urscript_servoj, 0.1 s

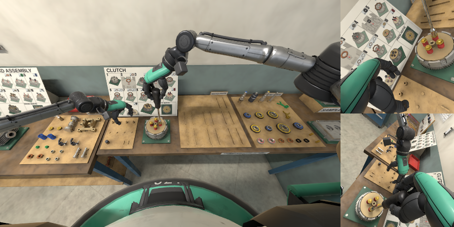R joints 90 34 -88 100 103 -58 -22, 423 32 278, -1 -1 -100, 9 100 -1, 22, tips 15 30 123, 21 66 125, 4 67 125, -13 63 122, -28 64 109. L joints 63 70 -85 111 68 -38 10, 445 216 114, -2 0 -100, -80 60 1, 60, tips 15 -9 124, 23 -84 126, 6 -84 125, -10 -41 66, -21 -39 59. Torso joints 410. Base. Head -3 51. Camera 79 -4 594, 62 -3 -78, -5 -100 0
servoj([1.5664, 0.5869, -1.5343, 1.7450, 1.7956, -1.0096, -0.3872]) # right
rq_move(196) # right
set_thumb([0.015, 0.030, 0.123]) # right
set_index([0.021, 0.066, 0.125]) # right
set_middle([0.004, 0.067, 0.125]) # right
set_ring([-0.013, 0.063, 0.122]) # right
set_little([-0.028, 0.064, 0.109]) # right
servoj([1.0962, 1.2191, -1.4869, 1.9393, 1.1839, -0.6568, 0.1710]) # left
rq_move(96) # left
set_thumb([0.015, -0.009, 0.124]) # left
set_index([0.023, -0.084, 0.126]) # left
set_middle([0.006, -0.084, 0.125]) # left
set_ring([-0.010, -0.041, 0.066]) # left
set_little([-0.021, -0.039, 0.059]) # left
set_torso([0.410])
set_base([0.000, 0.000, 0.0000])
set_head([-0.0514, 0.8884])

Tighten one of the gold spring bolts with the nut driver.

servoj([1.6498, 0.6283, -1.6293, 1.9087, 1.4712, -0.9176, 0.2473]) # right
rq_move(236) # right
set_thumb([0.017, 0.047, 0.118]) # right
set_index([0.020, 0.055, 0.122]) # right
set_middle([0.005, 0.060, 0.123]) # right
servoj([1.0964, 1.2177, -1.4870, 1.9375, 1.1840, -0.6571, 0.1707]) # left
rq_move(95) # left
set_ring([-0.010, -0.040, 0.066]) # left
set_base([0.000, 0.000, 0.0001])
set_head([-0.0526, 0.8859])
